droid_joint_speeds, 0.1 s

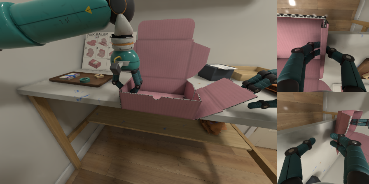R joints 53 85 -46 102 130 -51 -83, 472 -246 853, 12 72 -68, -8 69 72, 39, tips 0 -29 146, 12 27 147, -12 27 147. L joints 75 47 -51 110 -116 99 159, 480 119 830, 14 0 -99, 3 100 1, 3, tips 0 10 142, 12 -11 144, -12 -10 144. Torso joints 427. Base. Head 12 28. Camera 191 19 989, 86 18 -47, 21 -98 0

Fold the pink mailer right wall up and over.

[0.00, 0.00, 0.00, 0.00, 0.00, 0.00, 0.00, 0.69, 0.000, 0.000, 0.000, 0.000, 0.000, 0.000, 0.000, 0.000, 0.000, 0.00, 0.00, 0.00, 0.00, 0.00, 0.00, 0.00, 1.00, 0.000, 0.000, 0.000, 0.000, 0.000, 0.000, 0.000, 0.000, 0.000, 0.000, 0.000, 0.000, 0.00, 0.00, 0.00]
